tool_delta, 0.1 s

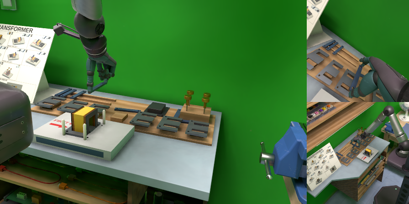R -175 242 792, -11 99 4, 21 -2 98, 96, tips 12 1 126, 22 118 119, 4 107 125, -10 40 66, -21 39 59. Base. Camera 361, 2 34 94, 100 -6 0

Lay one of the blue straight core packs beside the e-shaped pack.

R462428495499509500485t500513501i500500500m501488501r500500500l500500500 B500500500
